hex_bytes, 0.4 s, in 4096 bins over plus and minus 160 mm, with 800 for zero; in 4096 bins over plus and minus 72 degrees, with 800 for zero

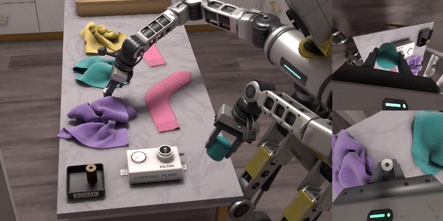R -180 1031 1375, -44 90 0, 1 0 100, 28. L 165 905 957, -41 91 -1, -90 -40 20, 51. Base. Camera 1902, 2 63 78, 100 -2 0

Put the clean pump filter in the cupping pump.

8EC7FB61F800800800FFF800800800800800800A0E800800800
